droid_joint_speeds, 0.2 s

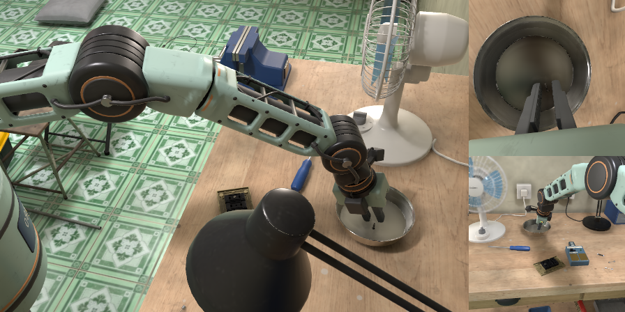R joints 29 75 4 48 -5 34 118, 765 -385 21, 35 -18 -92, 53 -77 35, 16. Torso joints 249. Camera 269 -782 775, 32 65 -69, 87 -49 -5

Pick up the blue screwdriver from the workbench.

[0.01, -0.27, 0.07, 0.30, 0.07, 0.04, -0.01, 0.65, 0.000]
